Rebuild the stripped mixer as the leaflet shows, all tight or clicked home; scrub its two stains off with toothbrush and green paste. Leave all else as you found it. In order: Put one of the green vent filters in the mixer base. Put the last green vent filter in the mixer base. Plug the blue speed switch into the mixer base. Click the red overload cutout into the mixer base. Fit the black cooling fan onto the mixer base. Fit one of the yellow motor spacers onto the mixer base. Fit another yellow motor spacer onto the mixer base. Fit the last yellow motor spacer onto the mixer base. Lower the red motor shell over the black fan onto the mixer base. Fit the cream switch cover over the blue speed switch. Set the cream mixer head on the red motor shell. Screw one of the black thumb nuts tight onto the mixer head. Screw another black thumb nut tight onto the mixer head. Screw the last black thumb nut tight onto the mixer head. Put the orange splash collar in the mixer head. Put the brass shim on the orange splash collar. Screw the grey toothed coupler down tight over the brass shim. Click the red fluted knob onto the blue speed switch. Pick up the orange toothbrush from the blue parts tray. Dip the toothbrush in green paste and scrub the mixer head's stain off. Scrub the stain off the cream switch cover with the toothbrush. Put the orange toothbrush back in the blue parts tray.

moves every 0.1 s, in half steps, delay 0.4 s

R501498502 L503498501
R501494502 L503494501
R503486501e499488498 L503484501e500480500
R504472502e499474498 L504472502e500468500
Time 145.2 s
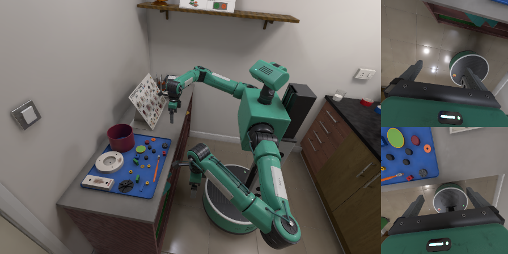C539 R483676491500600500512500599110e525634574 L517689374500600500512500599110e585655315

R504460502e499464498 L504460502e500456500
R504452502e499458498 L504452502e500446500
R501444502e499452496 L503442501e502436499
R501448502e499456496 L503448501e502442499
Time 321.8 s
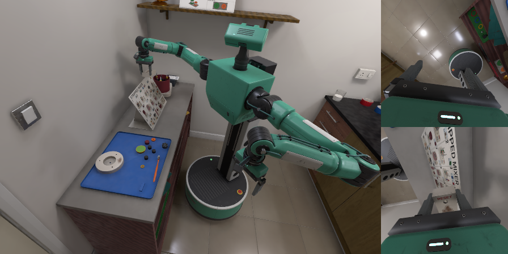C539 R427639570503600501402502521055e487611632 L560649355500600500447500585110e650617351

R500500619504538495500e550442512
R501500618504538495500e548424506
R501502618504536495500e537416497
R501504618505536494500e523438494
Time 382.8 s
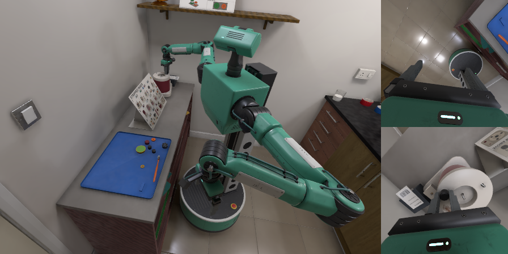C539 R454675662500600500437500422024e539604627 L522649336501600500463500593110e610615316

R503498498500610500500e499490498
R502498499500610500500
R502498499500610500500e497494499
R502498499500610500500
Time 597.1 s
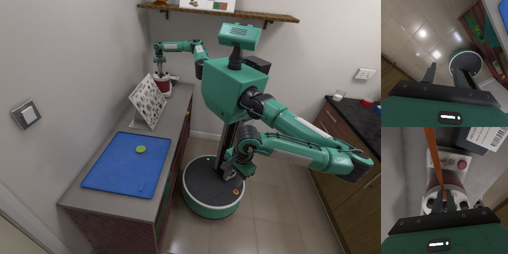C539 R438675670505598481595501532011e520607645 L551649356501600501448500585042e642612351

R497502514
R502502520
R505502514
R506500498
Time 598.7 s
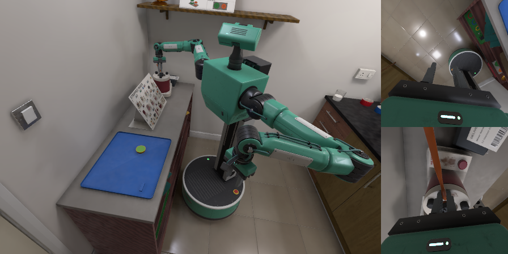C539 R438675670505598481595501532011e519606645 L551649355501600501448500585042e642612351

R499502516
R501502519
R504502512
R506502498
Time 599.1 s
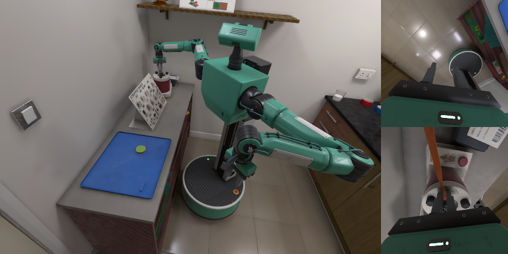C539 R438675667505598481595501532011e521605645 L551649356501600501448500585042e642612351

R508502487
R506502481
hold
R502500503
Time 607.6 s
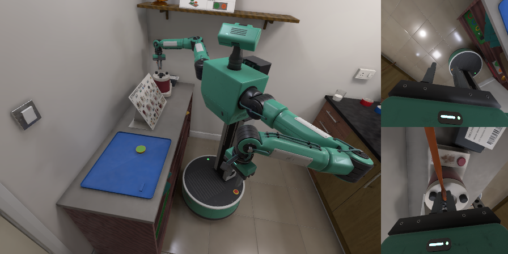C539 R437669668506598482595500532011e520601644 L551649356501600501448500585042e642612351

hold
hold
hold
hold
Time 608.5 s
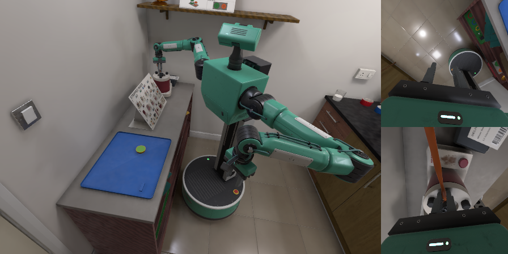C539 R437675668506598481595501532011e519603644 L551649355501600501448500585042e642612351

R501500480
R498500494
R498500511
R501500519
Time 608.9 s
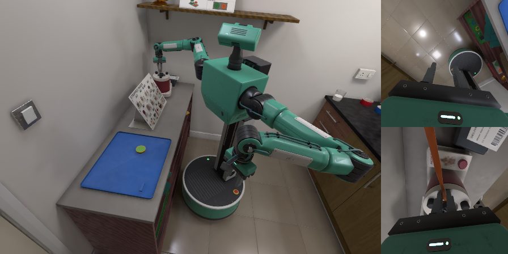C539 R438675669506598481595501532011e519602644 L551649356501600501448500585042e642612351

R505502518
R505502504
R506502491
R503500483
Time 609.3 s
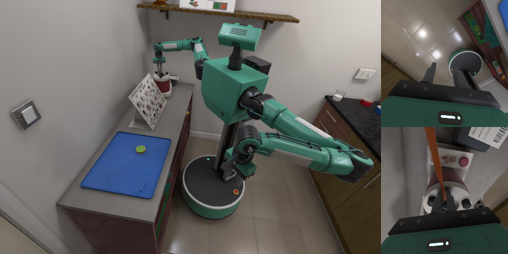C539 R437675668506598481595501532011e519602644 L551649355501600501448500585042e642612351

R502502482
R499502496
R501500509
R502502518
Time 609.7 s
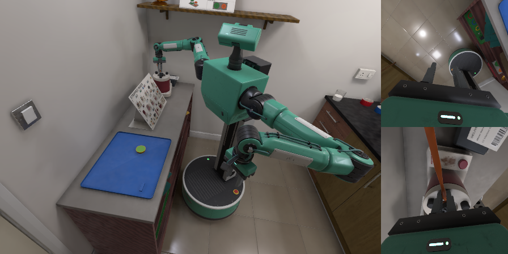C539 R437675669505598482595501532011e519602644 L551649356501600501448500585042e642612351

R506502520
R509502506
R510502490
R508502483
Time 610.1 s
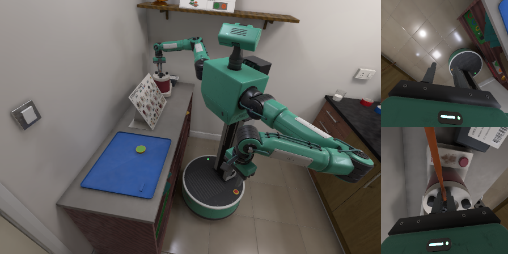C539 R437675668506598481595501532011e519602644 L551649355501600501448500585042e642612351

R505502482
R501500494
R501502509
R504502519
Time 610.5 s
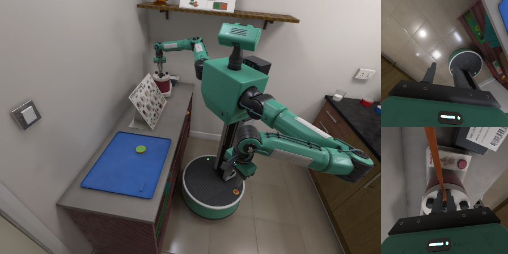C539 R438675669505598482595501532011e520602644 L551649356501600501448500585042e642612351

R508502519
R508502504
R506502491
R504502481
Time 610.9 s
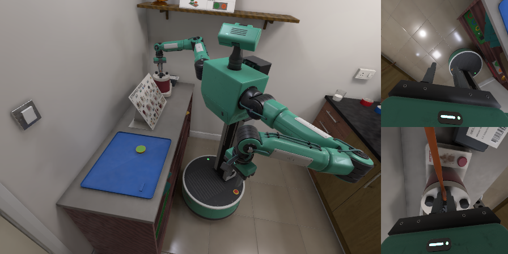C539 R439675668506598481595501532011e520601644 L551649355501600501448500585042e642612351

R502500482
R499500496
R498500511
R499502520
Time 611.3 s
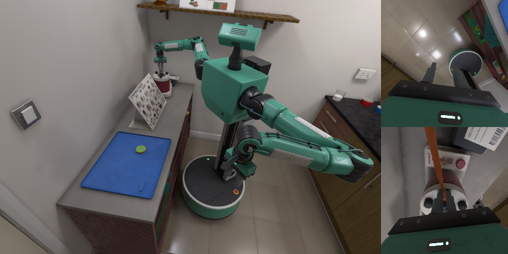C539 R440675669505598482595501532011e521601644 L551649356501600501448500585042e642612351

R502502518
R505502504
R505502489
R504502481
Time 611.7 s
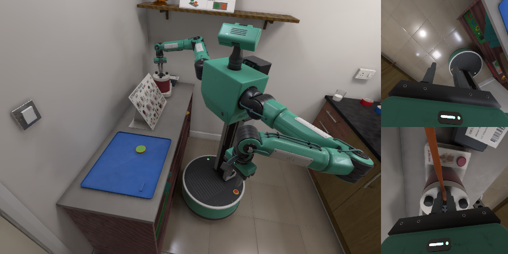C539 R439675668506598481595501532011e521601644 L551649355501600501448500585042e642612351

R502502482
R499502496
R497500509
R498502511
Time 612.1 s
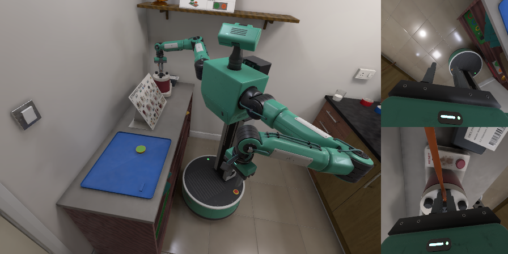C539 R440675669505598481595501532011e521601644 L551649356501600501448500585042e642612351

hold
hold
R514488503
R524474510
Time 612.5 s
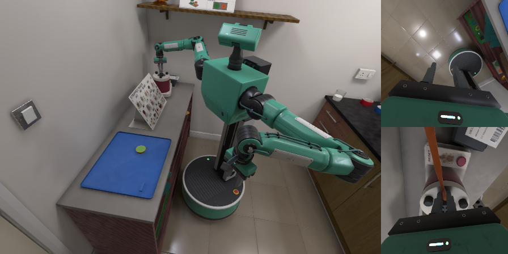C539 R439675668506598481595501532011e520601644 L551649355501600501448500585042e642612351

R522470531
R512476553
R497494566
R487508565502500499500
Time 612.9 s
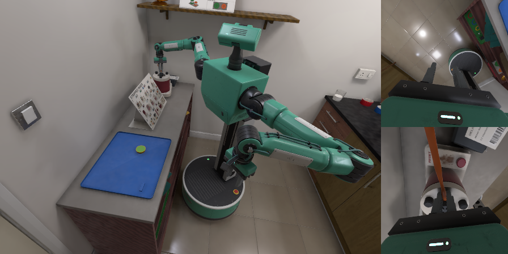C539 R440675669506598481595501532011e521600644 L551649356501600501448500585042e642612351

R487508541
R496502512
hold
hold
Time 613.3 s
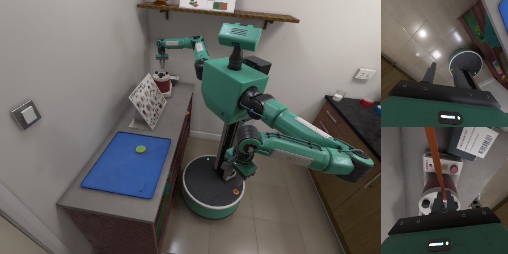C539 R442670679506598481595501532011e519600644 L551649355500600501448500585042e642612351

hold
hold
R497520499
R492544498
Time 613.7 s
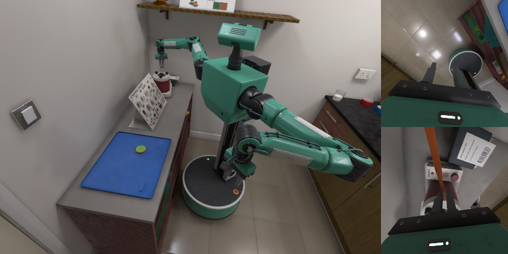C539 R440672684506598482595500532011e514602644 L551649356501600501448500585042e642612351

R486566497
R486578497e474536498
R486584497
R487580499
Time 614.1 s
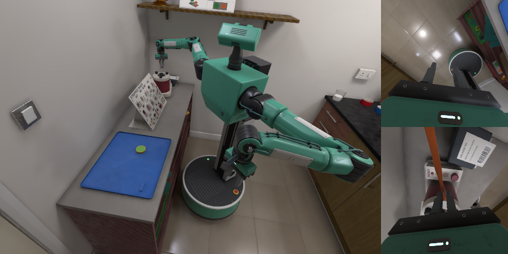C539 R440673684506598482595500532011e514602644 L551649356501600501448500585042e642612351

R491564497
R496544498
R502520499
R502504499
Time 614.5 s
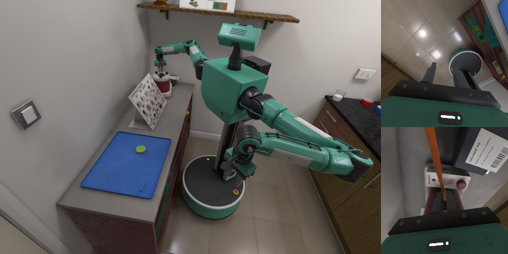C539 R437690683506598482595500532011e507609643 L551649356501600501448500585042e642612351

hold
hold
hold
hold
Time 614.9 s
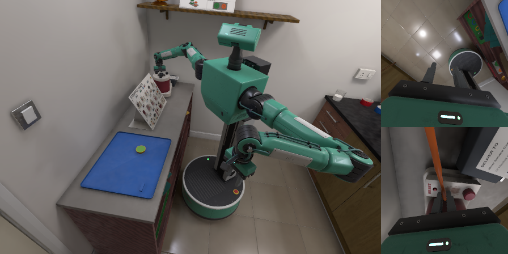C539 R435701683506598482595500532011e502613642 L551649356501600501448500585042e642612351

R504498499498500501500
hold
hold
R503496501
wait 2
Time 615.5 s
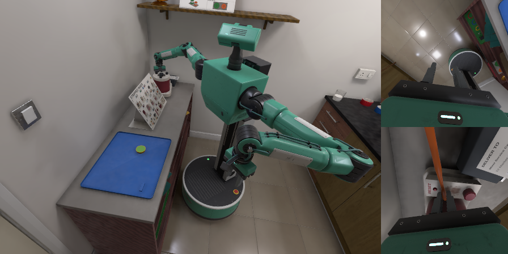C539 R435701683506598482595500532011e502613642 L551649356501600501448500585042e642612351

R503508501
R502516499503502501500
R502516499
R504512499500500500500
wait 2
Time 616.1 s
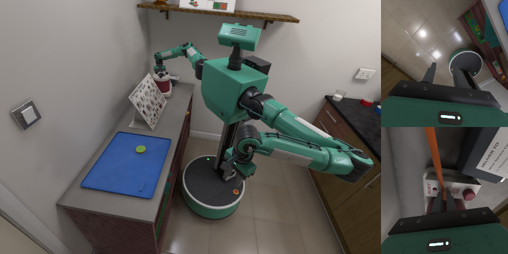C539 R435701683506598481595501532011e502613642 L551649356501600501448500585042e642612351

hold
R501502502
R501502509
R501502516
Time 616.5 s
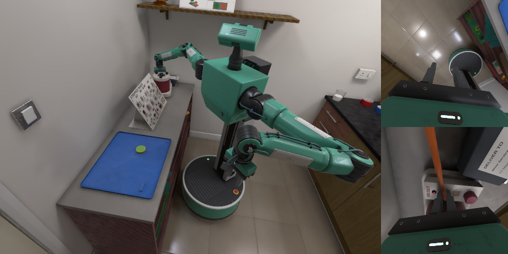C539 R435704683505598482595500532011e502614642 L551649355501600501448500585042e642612351

R502500503
R504500488
R504502478
R501500477
R497500492
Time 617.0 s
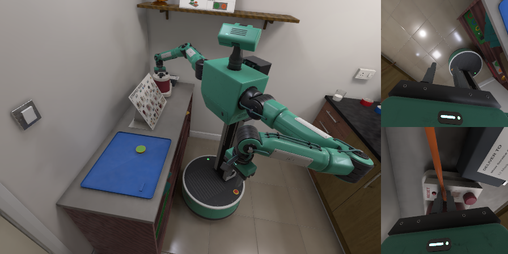C539 R435704685505598482595500531011e500614641 L551649355501600501448500585042e642612351

R499500513
R500502522
R503502522
R506500505
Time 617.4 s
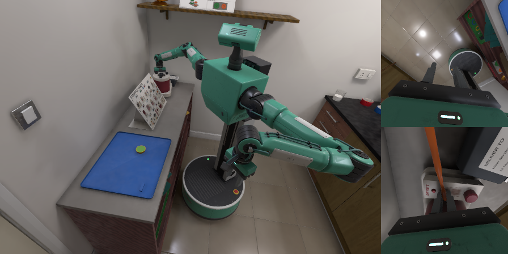C539 R436704681505598482595500532011e503613642 L551649356501600501448500585042e642612351

R505500487
R504502478
R500500478
R498500494
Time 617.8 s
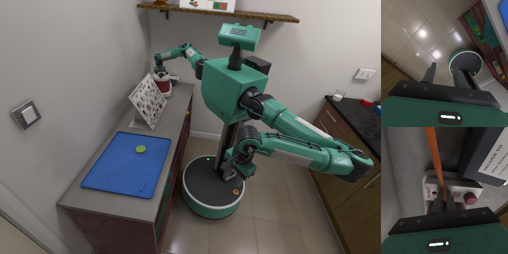C539 R435704685506598482595500532011e500614641 L551649355501600501448500585042e642612351

R498502511
R500502522
R503502522
R505500507
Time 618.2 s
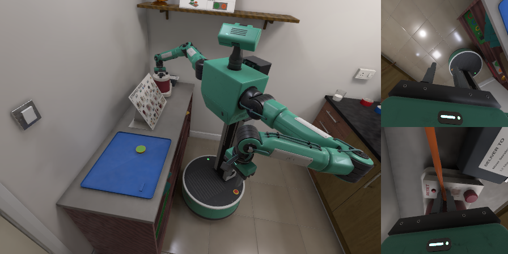C539 R436704681506598482595500532011e503613642 L551649356501600501448500585042e642612351

R506500488
R504502478
R500500478
R498500494
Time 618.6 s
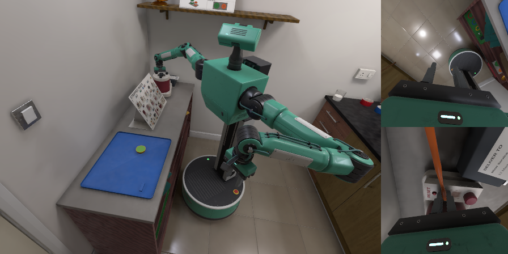C539 R435704684506598482595500532011e500614641 L551649355501600501448500585042e642612351

R499502513
R500502522
R503502522
R505502507
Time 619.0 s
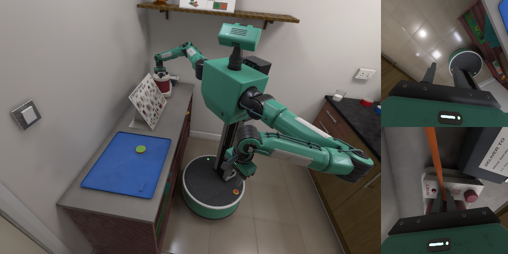C539 R435704681506598482595500532011e502613642 L551649356501600501448500585042e642612351

R506502488
R504502478
R500500478
R498500494
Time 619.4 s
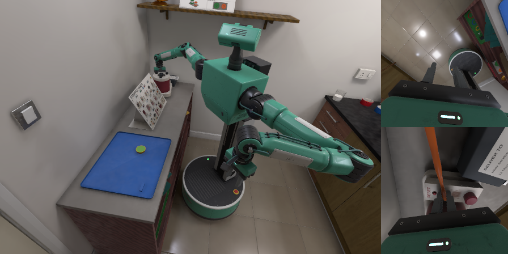C539 R435704684506598482595500532011e500614641 L551649355501600501448500585042e642612351

R499502513
R501502523
R503502522
R505502507
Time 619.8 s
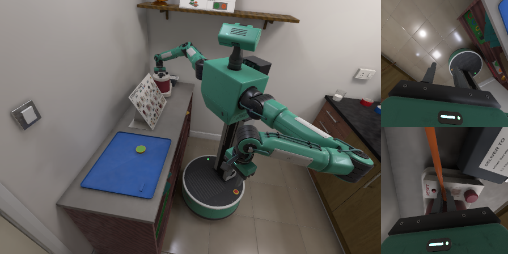C539 R435704681505598482595500531011e502612642 L551649356501600501448500585042e642612351

R506502488
R504500478
R500500478
R498502494
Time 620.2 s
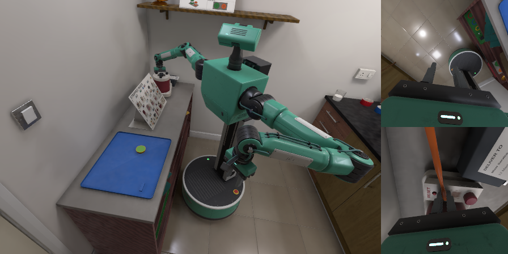C539 R435704684506598482595500532011e499614641 L551649355501600501448500585042e642612351

R499502513
R501502523
R503502522
R505502507
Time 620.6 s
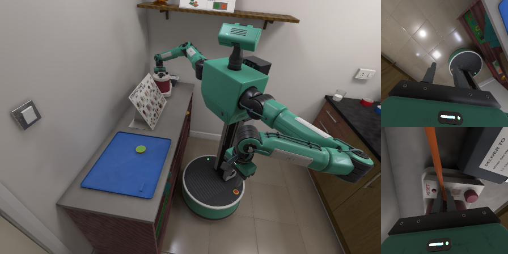C539 R435704681506598482595500532011e502612642 L551649356501600501448500585042e642612351

R506502488
R504500478
R502500479
R501500494
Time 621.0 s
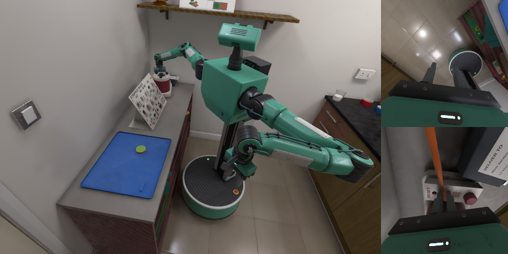C539 R435704684506598482595500532011e499613641 L551649355501600501448500585042e642612351

R502500513
R503500522
R506502520
R508502504
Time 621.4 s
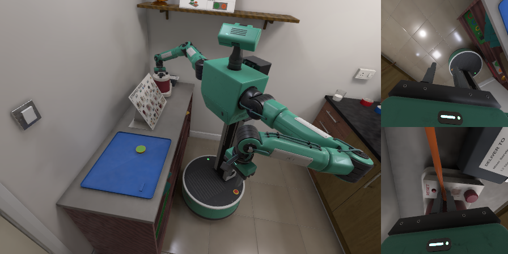C539 R436704681506598482595500532011e502612642 L551649356501600501448500585042e642612351

R509500489
R508500480
R505500479
R501502494
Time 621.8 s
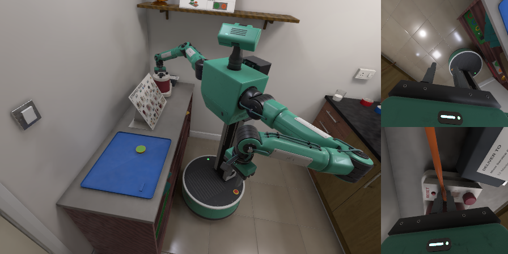C539 R436704684506598482595500532011e500613641 L551649355501600501448500585042e642612351

R501502512
R503500522
R506502523
R509502506
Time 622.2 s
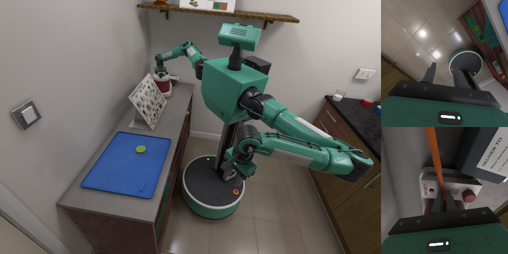C539 R437704681506598482595500531011e503611642 L551649356501600501448500585042e642612351

R511502488
R509500477
R504500478
R502502496
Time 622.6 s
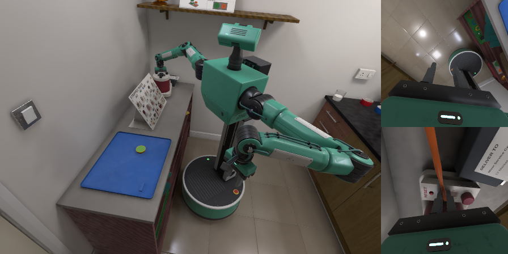C539 R437704685506598482595500532011e501612642 L551649355501600501448500585042e642612351

R502502513
R503500522
R506500523
R507502507
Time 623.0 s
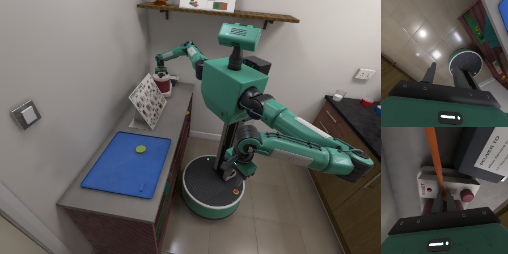C539 R438704681506598482595500532011e504610643 L551649356501600501448500585042e642612351

R508502487
R509500477
R504500478
R502500496
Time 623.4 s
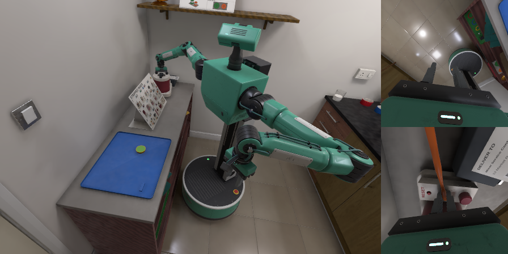C539 R439704684506598482595500532011e503612642 L551649355501600501448500585042e642612351

R502502513
R503502522
R506502523
R509502506
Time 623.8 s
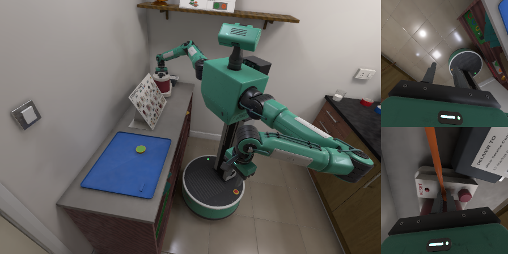C539 R440704681506598482595500531011e506610643 L551649356501600501448500585042e642612351

R509502489
R507500478
R504500478
R501502494
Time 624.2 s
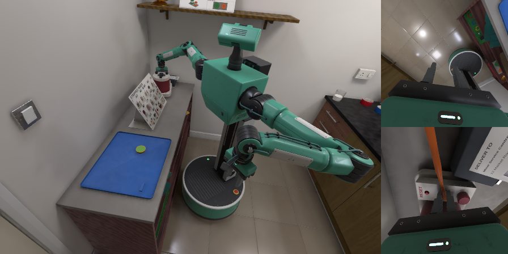C539 R440704685506598482595500532011e504611642 L551649355501600501448500585042e642612351

R501502512
hold
R502502506
hold
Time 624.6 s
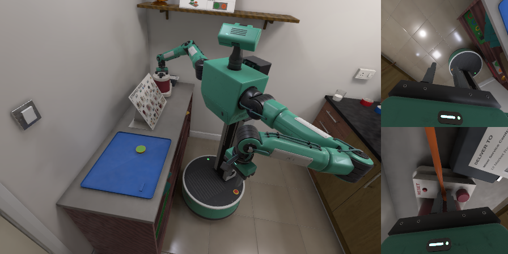C539 R441704681506598482595500531011e507609643 L551649356501600501448500585042e642612351

hold
R502502503
R505502511
R507502517
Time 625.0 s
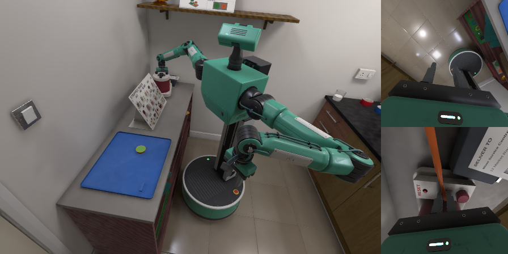C539 R441704683506598482595500532011e506610643 L551649355501600501448500585042e642612351

R509502506
R509502489
R507500478
R504500478
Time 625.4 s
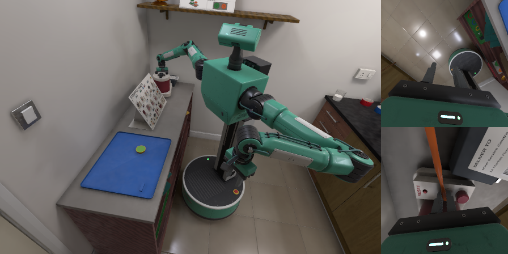C539 R441704684506598482595500532011e505610643 L551649355501600501448500585042e642612351

R501500494
R502502513
R504502524
R506502523
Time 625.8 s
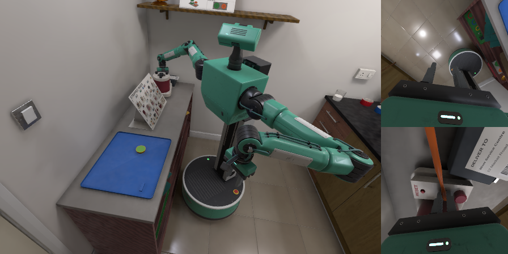C539 R443704682506598482595500532011e507609643 L551649356501600501448500585042e642612351

R509502506
R509502489
R507502478
R502500479
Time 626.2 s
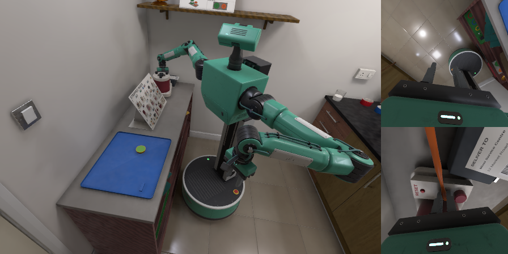C539 R443704684506598482595500532011e506609643 L551649355501600501448500585042e642612351

R498500494
R499502513
R500502522
R503502522
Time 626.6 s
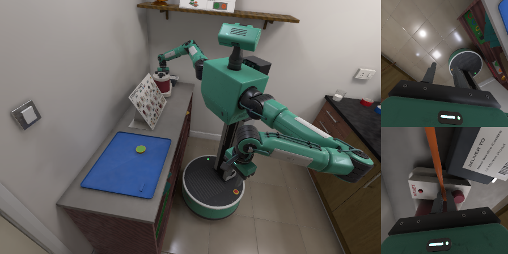C539 R444704683506598482595500532011e508608643 L551649356501600501448500585042e642612351

R505502507
R506502488
R504502478
R501500477
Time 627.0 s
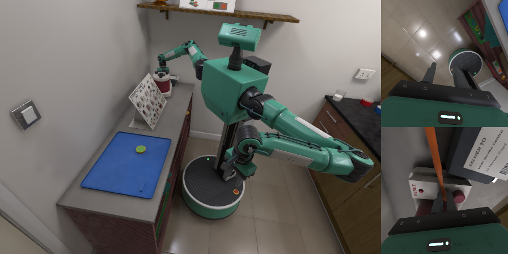C539 R444704683506598482595500532011e507609643 L551649355501600501448500585042e642612351

R498500494
R497502514
R501502523
R503502522
